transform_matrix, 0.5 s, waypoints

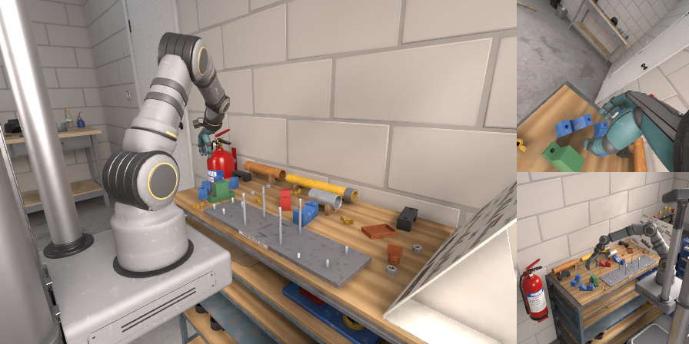R 417 374 194, 0 0 -100, 16 99 0, 46, tips 13 10 104, 18 69 105, 3 68 105. Base. Camera -98 -500 411, 63 72 -28, 74 -67 -4
matrix: -0.988 0.157 0.003 0.417 0.157 0.988 0.004 0.374 -0.002 0.004 -1.000 0.194; gripper: 0.046; thumb: 0.013 0.010 0.104; index: 0.018 0.069 0.105; middle: 0.003 0.068 0.105
base: 0.000 0.000 0.000

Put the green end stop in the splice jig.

matrix: -0.988 0.157 0.004 0.417 0.157 0.988 0.002 0.374 -0.004 0.003 -1.000 0.194; index: 0.018 0.068 0.106
base: 0.036 -0.033 -0.001
